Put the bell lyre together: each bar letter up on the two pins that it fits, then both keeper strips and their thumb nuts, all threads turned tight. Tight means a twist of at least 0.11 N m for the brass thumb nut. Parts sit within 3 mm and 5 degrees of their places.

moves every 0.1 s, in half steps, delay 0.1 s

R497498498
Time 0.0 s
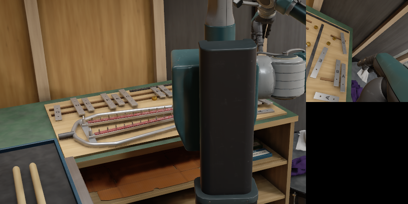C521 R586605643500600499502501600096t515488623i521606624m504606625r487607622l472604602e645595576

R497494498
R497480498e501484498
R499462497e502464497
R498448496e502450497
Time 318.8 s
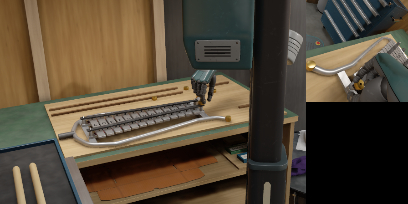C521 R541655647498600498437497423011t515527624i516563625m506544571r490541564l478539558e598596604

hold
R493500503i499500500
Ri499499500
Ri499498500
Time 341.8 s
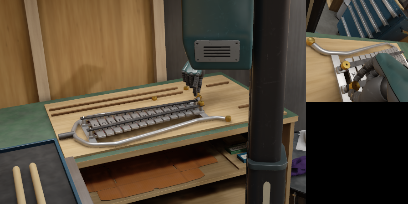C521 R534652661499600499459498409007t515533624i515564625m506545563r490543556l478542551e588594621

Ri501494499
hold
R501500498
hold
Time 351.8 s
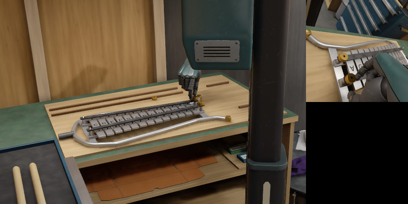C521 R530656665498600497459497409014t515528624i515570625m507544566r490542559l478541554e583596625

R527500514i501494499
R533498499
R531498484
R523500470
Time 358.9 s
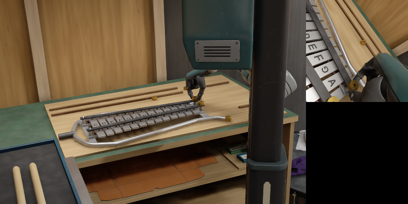C521 R533657660498600501430498572006t514533624i516562625m507545562r490543556l478542551e583617568

R498498496502600501500e468518480
R496496495503584499500t506523491e467518496
R495496497501566498500e471516508
R495496497500558500500e474514519
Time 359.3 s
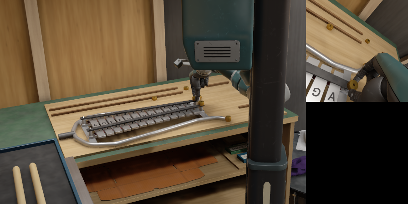C521 R533657659499600502490498599006t516533624i516562625m507545562r490543556l478542551e577620563

R495496497500556500500e479514527
R494496499500556500500e481514535
R494496499500556500500e481512542
R494496499500556500500e482510548
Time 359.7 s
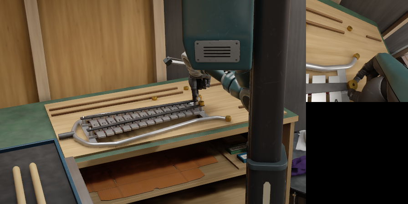C521 R533657659501600502533498594006t517533624i515562625m507545562r490543556l478542551e572623568

R496496500500556500500t502523491e477512549
R496496500500556500500
R496496500501556498500
R496496500501556498500e429522524
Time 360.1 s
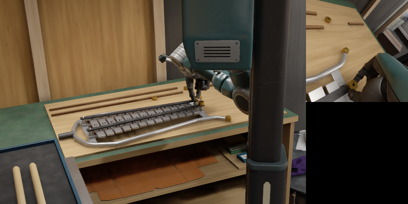C521 R533657659501600502566498575006t516533624i516562625m507545562r490543556l478542551e564627575

R497496501500556500500
R497496501500556500500e419518521
R497496501500556500500
R497496501500556500500
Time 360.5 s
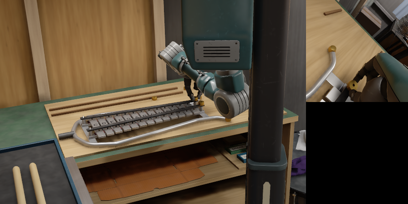C521 R532657659502600501587498549006t513533624i516561625m507545562r490543556l478542551e553629578

R499496502500556500500t507523491e414504522
R499494502503556499500e387500513
R499496502501556498500e372494511
R499496502500556500500e375484520
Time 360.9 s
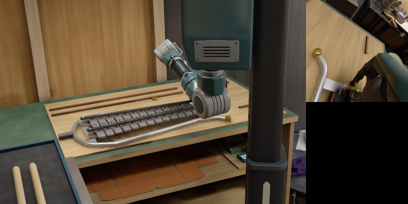C521 R532657659502600500599498513006t513532624i516561625m507545562r490543556l478542551e535631580

R499496502500556500500e386476529
R500496500501556498500t509524491e396470535
R500496500501552498500e412468537
R502496501500540500500e438472532
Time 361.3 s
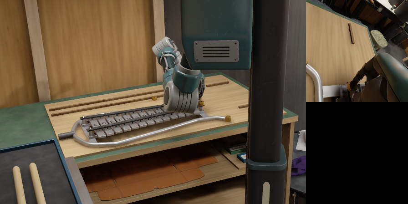C521 R532657659502600499597497475005t511533623i516561625m507545562r490543556l478542551e512627584

R502496501502528501500t511524491
R502496501502522501500e472484523
R502496501501520498500
R502496501501518498500e473482521
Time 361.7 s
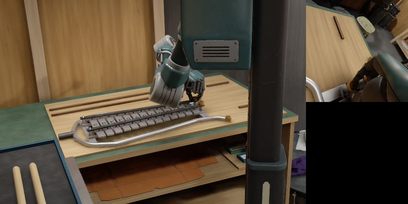C521 R532657659502600499588498453006t511532624i516561625m507545562r490543556l478542551e502622590

R501498498500496500500t512524491e503502499
hold
R502498497
Rt512525490i503477490
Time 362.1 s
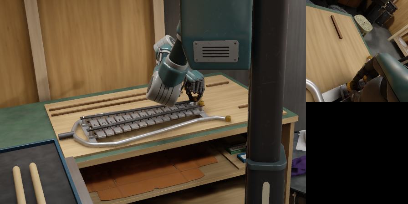C521 R531657659502600498588497453006t513532624i516561625m507545562r490543556l478542551e502622589

hold
R501498498502504501500
R501498498502510501500e486490512
R503498499500518500500e470480519
